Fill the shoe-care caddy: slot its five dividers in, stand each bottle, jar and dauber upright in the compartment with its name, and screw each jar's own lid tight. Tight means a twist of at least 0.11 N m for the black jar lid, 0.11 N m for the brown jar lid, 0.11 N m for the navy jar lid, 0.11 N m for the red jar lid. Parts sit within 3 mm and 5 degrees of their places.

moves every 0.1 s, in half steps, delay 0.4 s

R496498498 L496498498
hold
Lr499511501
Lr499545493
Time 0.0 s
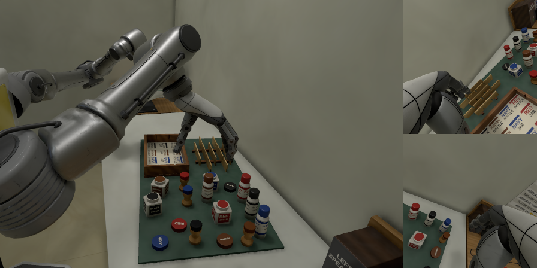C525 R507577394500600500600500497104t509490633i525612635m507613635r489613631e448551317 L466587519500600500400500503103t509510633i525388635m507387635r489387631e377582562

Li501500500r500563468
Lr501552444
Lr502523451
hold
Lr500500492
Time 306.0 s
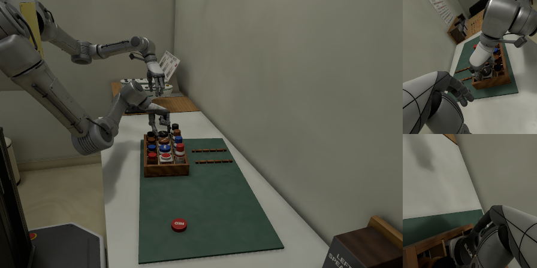C525 R466636537529591469574500568034t513516634i516584636m507548570r488546562e419603450 L448606593500600500436500577059t512487634i526411636m507411635r489456571e348568618

R498498489502410501500r500499502e585460405
R498498489501400503500
R498498487501394503500
R500498487501394503500
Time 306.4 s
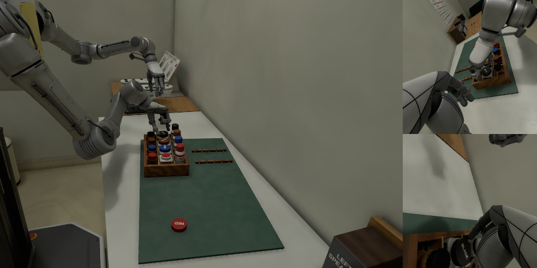C525 R466634537538590480546500589034t513516634i517585636m507548578r489544570e428602437 L448605593500600500436500577059t512487634i526411636m507411635r489456571e348568618

R502496488501402504500
R503496491501412504500
R505496491501426504500
R505494491501442504500e560386540
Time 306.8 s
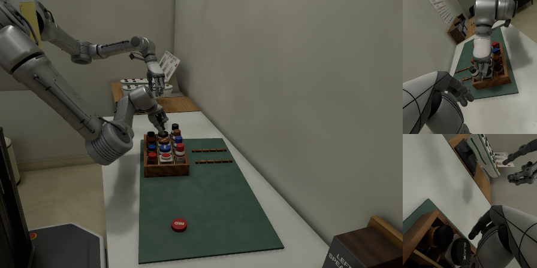C525 R466634536543590509477501597034t513516634i517585636m507547580r489543571e450585420 L448606593500600500436500577059t512487634i526411636m507411635r489456571e348568618

R505494493501466504500e530434530
R499494496
R497496497499496502500
hold
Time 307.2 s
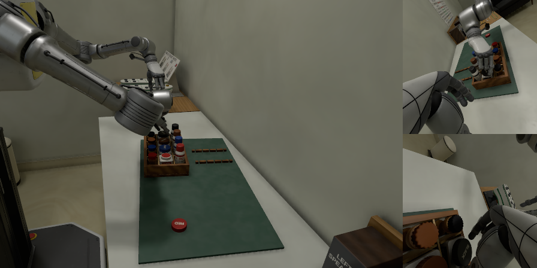C525 R466634536532590529430502571034t513516634i517585636m507547580r489543571e465563421 L448606593500600500436500577059t512487634i526411636m507411635r489456571e348568618

hold
R498506499t500501500i500498500
R497512501t501504500i500495500
R498512499i500495500
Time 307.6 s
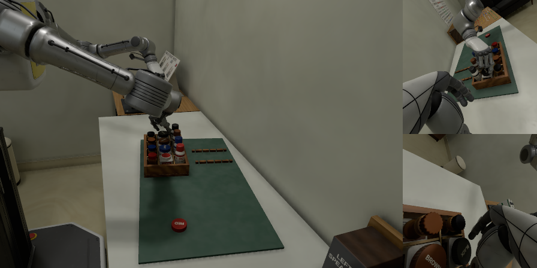C525 R466634536526590534420500560034t513516634i517585636m507547580r489543571e469555424 L448605592500600500436500577059t512487634i526411636m507411635r489456571e348568618

R499508497t501504500i500495500
Rt501503500i500494500
Rt500499500i500498500
Rt500505500i500494499m500500499
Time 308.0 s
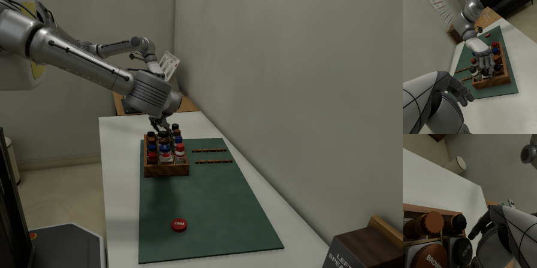C525 R466635536525591534420500560030t513518634i517582636m507547580r489543571e468556425 L448606593500600500436500577059t512487634i526411636m507411635r489456571e348568618

R499500497500504500500t501511498i501489497m500500497r500500497
R498500499500522500500t501515498i502486497m500500496
R496502501500542500500t501514497r500500497
R491502501500558500500t501515497i501485497m500500497r500500497
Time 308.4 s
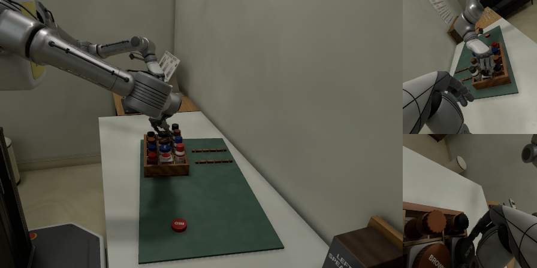C525 R466636536525591534420500560028t513519634i516580636m507547580r489543571e468556425 L448605593500600500436500577059t512487634i526411636m507411635r489456571e348568618

R492502504502572501500t501515497m500500497r500500497e418636473
R494500504503586499500t501515497m500500497r500500497
R496500505501596496500t501515498m500500497r500501497
R498500506501600496500t501515498m500500497r500501497
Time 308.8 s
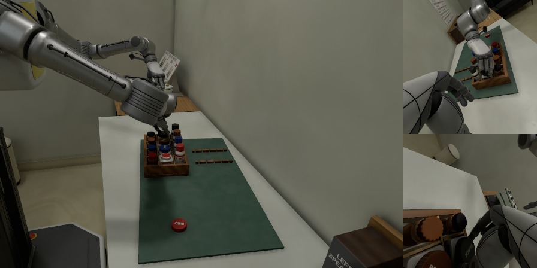C525 R466637536533591526437501578026t514521634i517578635m507547576r489543567e464566421 L448605593500600500436500577059t512487634i526411636m507411635r489456571e348568618

R500500506501598496500t501515498m500500497r500501497
R501500504501592496500t501515497m500500497r500501498
R501500504499582497500t501515497m500501498
R501500503499570497500t501516497m500501498r500502499
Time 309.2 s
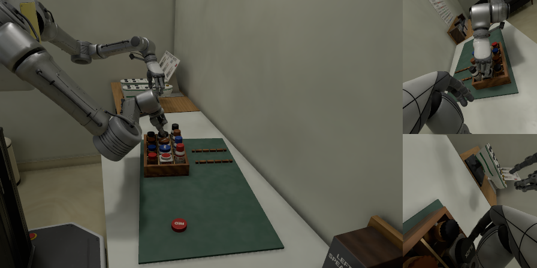C525 R466637537541591501496500600026t514520634i516577635m507547572r489544563e441593424 L448605593500600500436500577059t512487634i526411636m507411635r489456571e348568618

R500498500499556497500t501515497m500501499e461506567
R500498500499534497500t501515497m500501499
R498498499499514497500t500516497
Rt500515497
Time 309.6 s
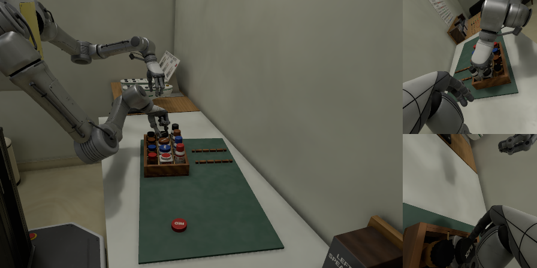C525 R466637537535591478552500586026t514520634i516577635m507548568r489546561e424603441 L448606593500600500436500577059t512487634i526411636m507411635r489456571e348568617

Rt500516497
R499498497t500512498i501490498
Rt500504500i501496500
R499496497t500499500i500501500
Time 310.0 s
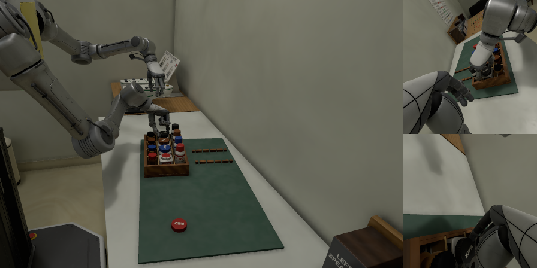C525 R466637537532591473564500577027t514520634i516577635m507549567r489547560e421603445 L448606593500600500436500577059t512487634i526411636m507411635r489456571e349568617

hold
Rt500499500
Rt500499500i500501500
Rt500497500i500503500
R499496497t499496500i500504500
R499492497500496500500t500497500i500504500m500499503r500499502
R497486497500478500500t500500499i500503500m500498507r500498505
R498484495500458500500t500501500m500498508r500499506
R497488490502440501500m500499507r500499506
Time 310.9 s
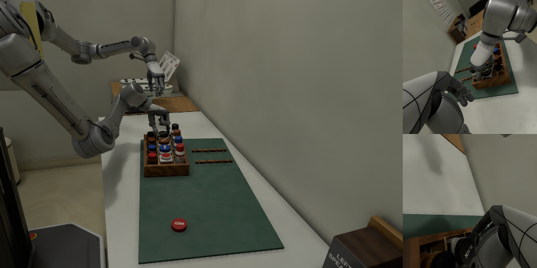C525 R466637537532591473564500577032t513517634i516581635m507549567r489547560e421603445 L448606593500600500436500577059t512487634i526411636m507411635r489456571e348568617

R497494490502428501500m500500505r500499505e564474423
R495498490500416500500m500501504r500498504e583454417
R498498489500406500500r500499503e601428419
R498500487501402503500
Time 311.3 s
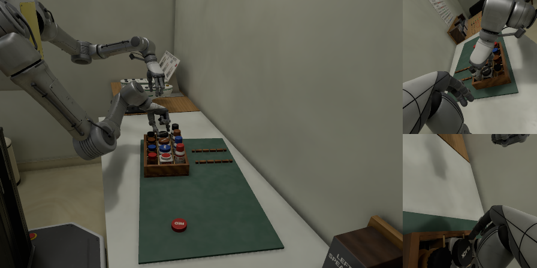C525 R466635537536590478552500585034t513516633i516585635m507547574r489545565e425603441 L448606593500600500436500577059t512487634i526411636m507411635r489456571e348568617

R500498487501402504500
R502498488501410504500
R504496489501420504500
R506496489501432504500
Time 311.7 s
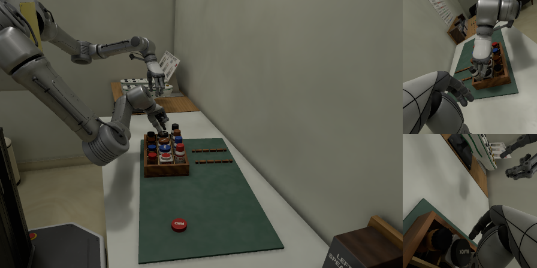C525 R466634537544590501497501600034t513516634i516585635m507547580r489543571e440594425 L448605592500600500436500577059t512487634i526411636m507411635r489456571e348568617

R507494492501446504500e554394540
R504494495501466504500e527440531
hold
hold
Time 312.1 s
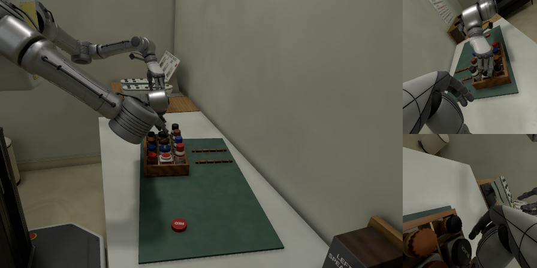C525 R466634536533590528433501574034t513516634i516585635m507547580r489543571e465562421 L448606593500600500436500577059t512487634i526411636m507411635r489456571e348568618

hold
R497506497t500501500i500498500
R497512497t500504500i500495500
R497514497
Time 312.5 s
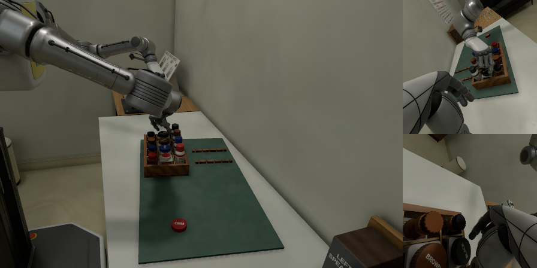C525 R466634536525590535419500559034t513516634i516585635m507547580r489543571e469554425 L448606593500600500436500577059t512487634i526411636m507411635r489456571e348568618

R499508497t500504500i500495500
Rt500503500i500495500
R499500497t500503500i501500500
Rt500503499i501495499
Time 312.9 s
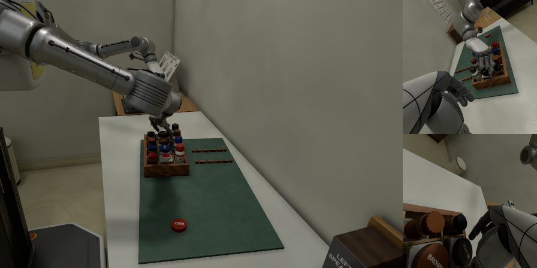C525 R466636536525591534419499559030t513518634i516582635m507547580r489543571e468556425 L448606593500600500436500577059t512487634i526411636m507411635r489456571e348568618

Rt501512498i502486497m500500497r500500497
Rt501520496i502478495
R499498497500504500500t501522495i502478494m500500496r500500497
R498500499498524499500t502523495i503478495m500500497r500500497
R494502500498546499500t502523495i503478495m500500497r500500497e470564472
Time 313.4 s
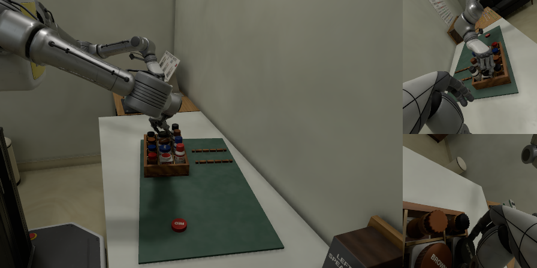C525 R466637536525591534419500559027t514521634i517580635m507547580r489543571e468556425 L448606593500600500436500577059t512487634i526411636m507411635r489456571e348568618

R490502503501564498500t502523495m500500497r500500497
R492502504503572499500t502523495i502478494m500500497r500501497
R494502504503578499500t502523495m500500497r500501497
R495502507501582498500t502523494m500500497r500501497
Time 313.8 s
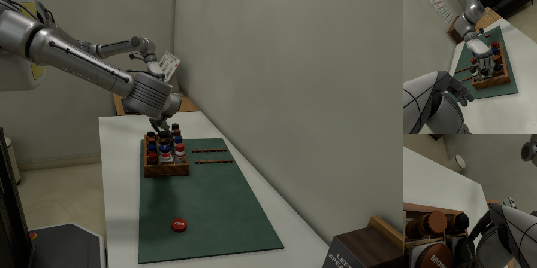C525 R466637536528591530426500568025t514522634i517578635m507547575r489543567e466561423 L448606593500600500436500577059t512487634i526411636m507411635r489456571e348568618

R497500508501584496500t502523494m500500497
R498500506501582496500t502523495m500501497r500501498
R499500504501564496500t502524495
R497500501499544497500t502524495r500502499
